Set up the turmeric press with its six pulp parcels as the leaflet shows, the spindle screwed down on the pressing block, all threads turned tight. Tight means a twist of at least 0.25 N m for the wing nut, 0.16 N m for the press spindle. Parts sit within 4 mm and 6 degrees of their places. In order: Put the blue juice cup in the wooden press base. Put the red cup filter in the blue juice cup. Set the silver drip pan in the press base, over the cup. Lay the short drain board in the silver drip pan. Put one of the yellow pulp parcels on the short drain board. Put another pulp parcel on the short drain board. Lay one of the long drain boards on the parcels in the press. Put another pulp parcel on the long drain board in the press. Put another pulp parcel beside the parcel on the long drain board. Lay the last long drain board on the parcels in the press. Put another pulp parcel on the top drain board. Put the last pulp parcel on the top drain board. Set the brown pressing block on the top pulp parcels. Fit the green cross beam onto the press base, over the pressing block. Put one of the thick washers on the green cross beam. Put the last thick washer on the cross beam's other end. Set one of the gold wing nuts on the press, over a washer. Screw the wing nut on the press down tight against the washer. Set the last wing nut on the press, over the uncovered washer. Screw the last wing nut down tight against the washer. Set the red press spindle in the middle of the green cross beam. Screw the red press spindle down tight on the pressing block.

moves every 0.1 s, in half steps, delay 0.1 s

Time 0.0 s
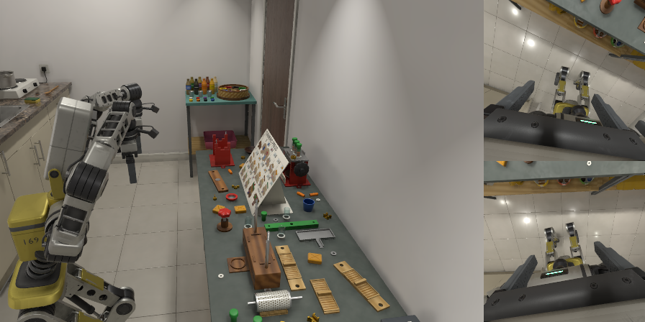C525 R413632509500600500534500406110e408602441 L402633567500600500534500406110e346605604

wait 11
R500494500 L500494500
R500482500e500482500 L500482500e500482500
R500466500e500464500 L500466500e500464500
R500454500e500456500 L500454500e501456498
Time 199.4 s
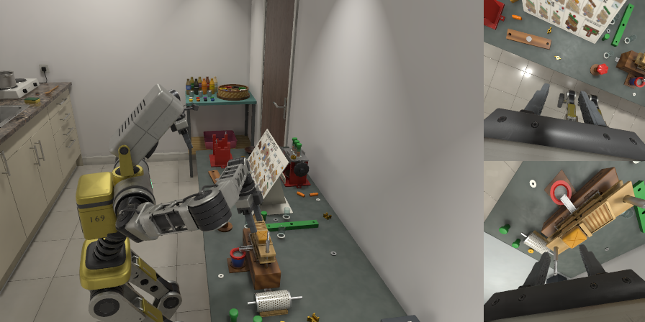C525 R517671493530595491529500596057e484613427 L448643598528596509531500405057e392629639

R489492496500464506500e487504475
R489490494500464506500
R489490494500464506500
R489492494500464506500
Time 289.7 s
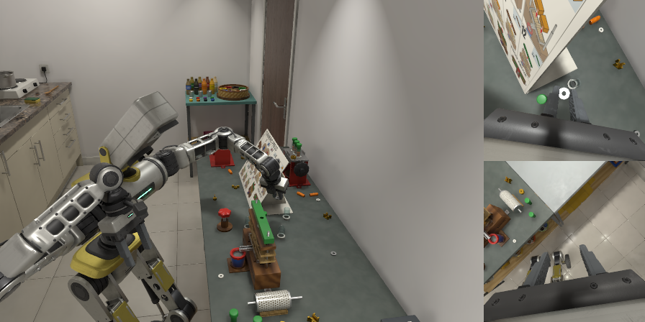C525 R441643421527596489463500407058e380626384 L545691576525588540585500448020e484638609

L495406467502526499500
L493422445500526500500
L489440425500526500500
L485460411500526500500
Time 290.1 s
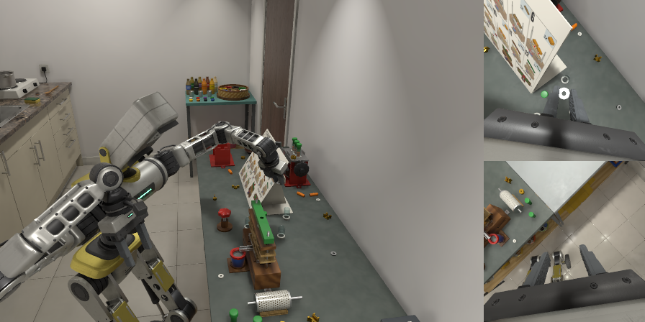C525 R441643421527596489463500407058e380626384 L544671569533588535574499432020e484631607

L484476403500524500500
L483486399500522500500e529470445
L482490397500522500500
L482490397500522500500
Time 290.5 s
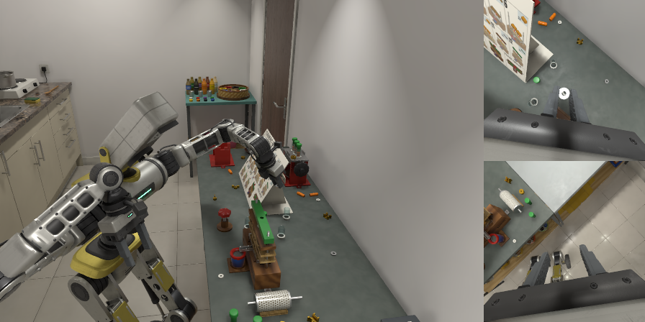C525 R441643421527596489463500407058e380626384 L540664545539588528558500419020e491623594

L483490399498520501500
L483488399498520501500
L481488400500522500500
L480490398500522500500
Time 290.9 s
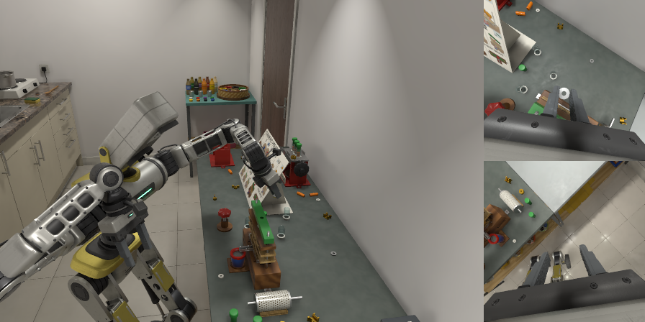C525 R441643421527596489463500407058e380626384 L536661522543588521544500410020e497620578

L482490397500522500500e508480425
L483490399500522500500
L481488400499522498500
L482490408497520499500
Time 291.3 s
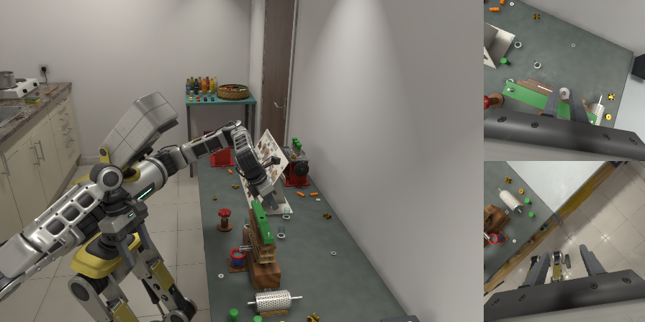C525 R441643421527596489463500407058e380626384 L531659499546588514528501404020e498616561

L485492420500518500500
L489498440500514500500
L492504460500508500500
L499514481
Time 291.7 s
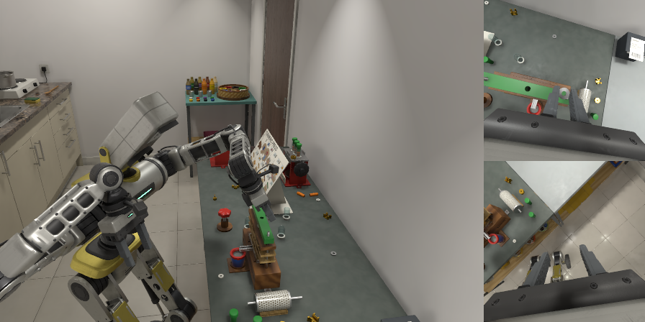C525 R441643421527596489463500407058e380626384 L528658483547588508517500401020e497616550

L500520494498502501500
L500514500
hold
hold
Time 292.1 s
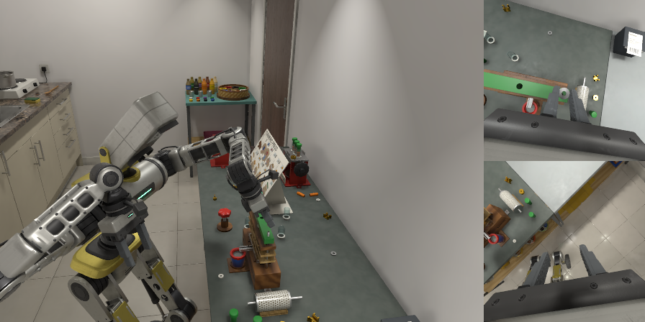C525 R441643421527596489463500407058e380626384 L528661482547588507516500401020e498617550

hold
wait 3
L497512499
L494526500
L496528500
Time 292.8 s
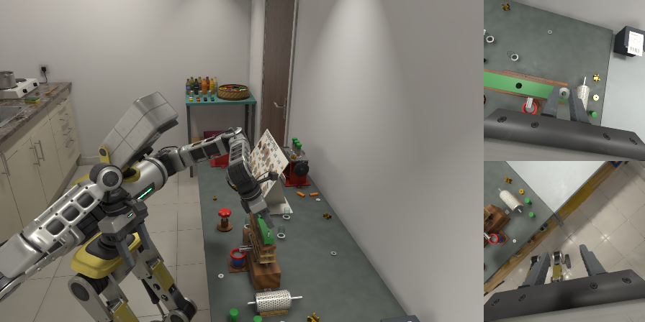C525 R441643421527596489463500407058e380626384 L527664481547588507515500401020e498618550

L498522501
L498518501
L500514500
L500508500
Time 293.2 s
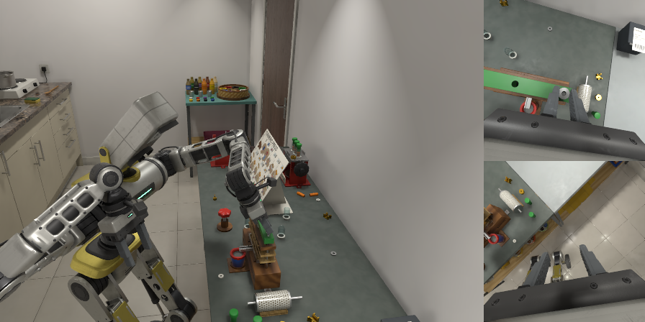C525 R441643421527596489463500407058e380626384 L527668482547588507516500401020e499620550

hold
hold
hold
L500506500
L500512500
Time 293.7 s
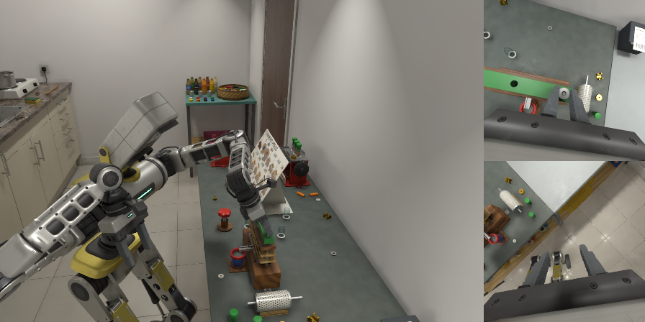C525 R441643421527596489463500407058e380626384 L527668482547588507516500401020e499620550

L500514500
L500512500
hold
L500502500
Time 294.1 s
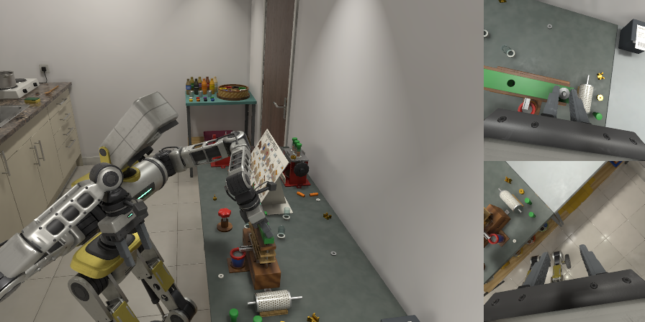C525 R441643421527596489463500407058e380626384 L527671482547588507516500401020e500621550

hold
hold
L500502500502500499515
hold
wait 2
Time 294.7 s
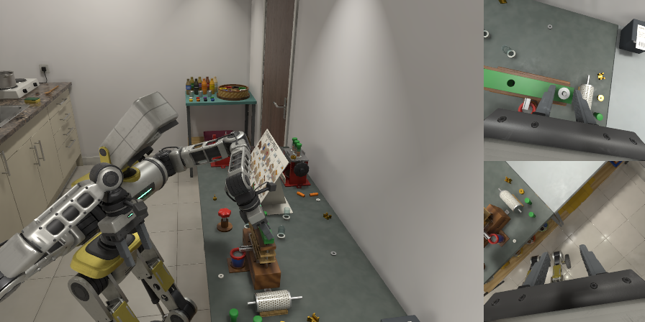C525 R441643421527596489463500407058e380626384 L527671482548588508516500401035e500621550

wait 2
L498482501
L496466506498502501500
L489466522499506503500
L480474541500510504500
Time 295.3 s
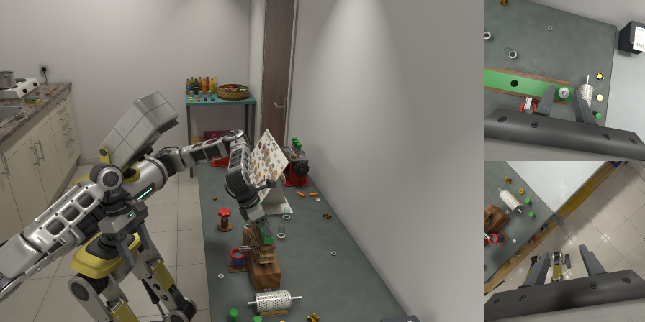C525 R441643421527596489463500407058e380626384 L526666483547588507514500401035e499619553

L467476563500514504500
L456472578500518506500
L453470586499520509500
L451468587499522509500
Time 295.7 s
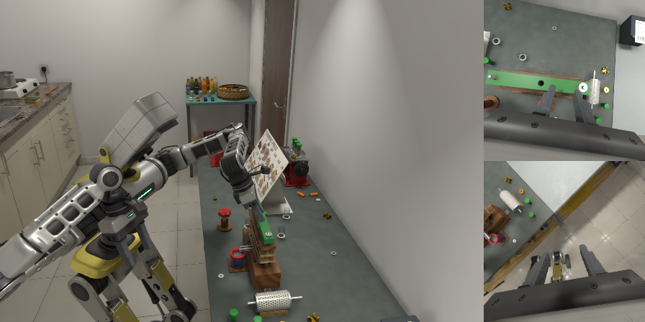C525 R441643421527596489463500407058e380626384 L518660497544590501502500400035e497618572

L452470589501522508500e469498599
L452470589504520509500
L452468589502520510500
L452470589502522510500
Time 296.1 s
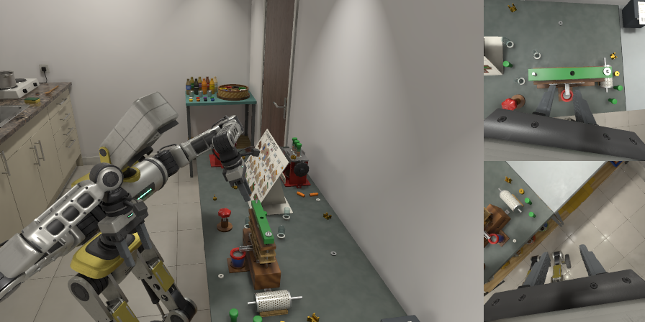C525 R441643421527596489463500407058e380626384 L508653517538592494486500401035e490619593

L450470589503522507500
L452470589503520507500
L457472580504518509500
L463476569503516507500
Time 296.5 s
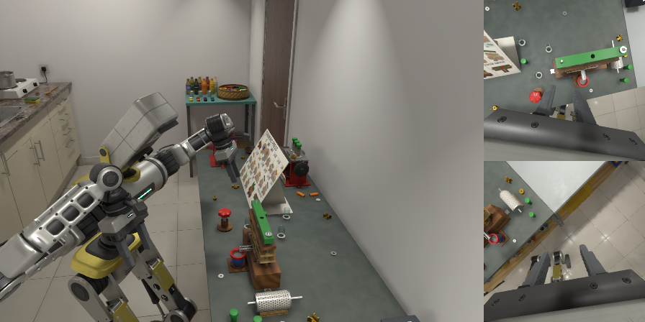C525 R441643421527596489463500407058e380626384 L497647536532594490470500405035e480625609

L474482547502512506500
L484490530502508504500
L493496514
hold
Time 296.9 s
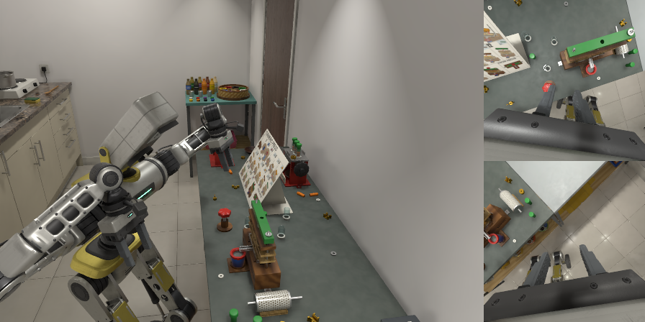C525 R441643421527596489463500407058e380626384 L492644545528595488463500407035e476628614

hold
hold
hold
B500500503
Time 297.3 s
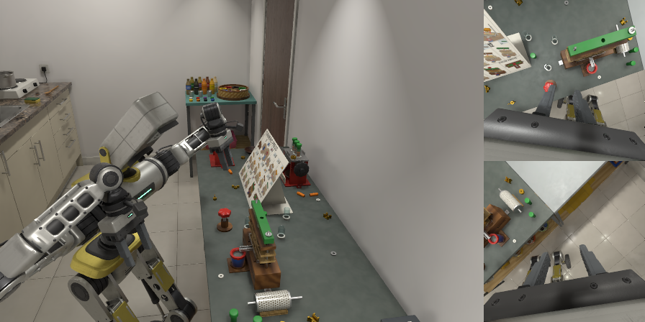C525 R441643421527596489463500407058e380626384 L492643546528595488462500407035e476628614

B500500509
B500500516
B500500523
B500500529
